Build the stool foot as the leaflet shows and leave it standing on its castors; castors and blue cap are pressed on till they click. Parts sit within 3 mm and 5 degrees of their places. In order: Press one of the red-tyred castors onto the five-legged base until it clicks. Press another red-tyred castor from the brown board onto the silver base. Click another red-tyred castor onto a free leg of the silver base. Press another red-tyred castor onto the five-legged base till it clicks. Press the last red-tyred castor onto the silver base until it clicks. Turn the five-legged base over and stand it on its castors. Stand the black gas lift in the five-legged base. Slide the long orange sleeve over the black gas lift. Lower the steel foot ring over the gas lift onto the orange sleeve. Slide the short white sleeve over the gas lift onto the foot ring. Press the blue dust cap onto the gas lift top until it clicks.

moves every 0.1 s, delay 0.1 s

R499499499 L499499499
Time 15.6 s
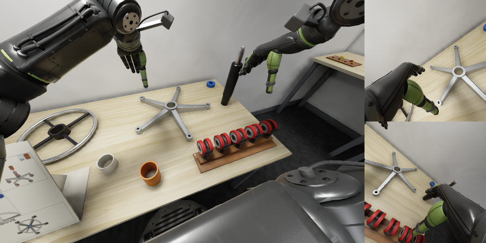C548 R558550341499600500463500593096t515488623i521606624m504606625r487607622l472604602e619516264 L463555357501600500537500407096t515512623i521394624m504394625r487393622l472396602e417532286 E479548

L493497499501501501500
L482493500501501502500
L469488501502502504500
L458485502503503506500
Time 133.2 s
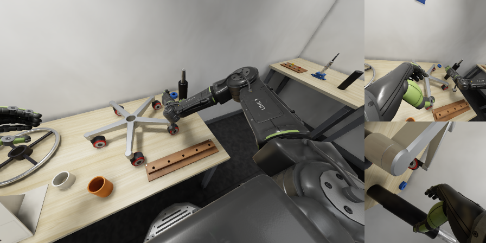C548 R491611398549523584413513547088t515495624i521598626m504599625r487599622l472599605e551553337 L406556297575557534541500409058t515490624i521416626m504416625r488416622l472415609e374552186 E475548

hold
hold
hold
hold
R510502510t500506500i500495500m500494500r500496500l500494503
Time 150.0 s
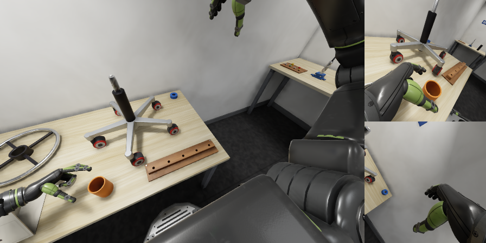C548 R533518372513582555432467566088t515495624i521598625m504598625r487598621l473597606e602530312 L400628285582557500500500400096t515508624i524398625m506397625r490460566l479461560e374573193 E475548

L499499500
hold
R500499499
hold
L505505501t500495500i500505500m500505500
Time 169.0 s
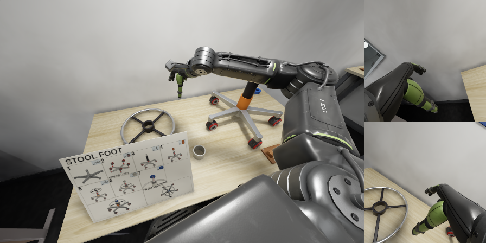C548 R488583377471595511466479592096t515490624i523604625m506605625r490540566l478539559e584548329 L370541296475591534555542428095t515508624i524398625m507398625r490460566l478461560e370546201 E475548

R472543500493505515500
R472544499493506515500
R471544498493506516500
R471544498493505516500
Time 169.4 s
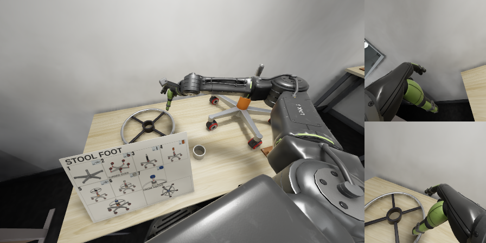C548 R474603377451587504478483596096t515490624i523604625m506605625r490540566l478539559e577560331 L370541296475591534555542428095t515508624i524398625m507398625r490460566l478461560e370546201 E475548

R471544499493505516500
R472545499493505515500e477540497
R473545499492504514500e477539494
R475543500492503513500e475538492
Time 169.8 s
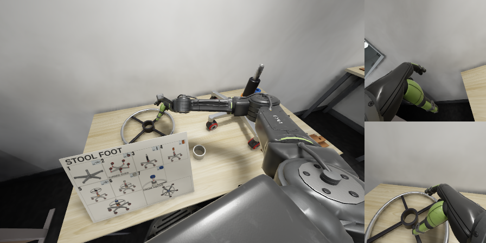C548 R459625376431572498488492599096t515490624i524604625m506605625r490540566l478539559e567578330 L370541296475591534555542428095t515508624i524398625m507398625r490460566l478461560e370546200 E475548

R481534501493502510500
R488522502494501506500
R495510501
hold
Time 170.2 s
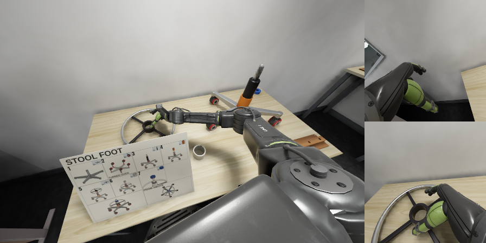C548 R453636376424565493490500600096t515490624i523604625m506605625r490540566l478539559e561586328 L370541296475591534555542428095t515508624i524398625m507398625r490460566l478461560e371546200 E475548

hold
hold
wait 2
R501499501
R501498501
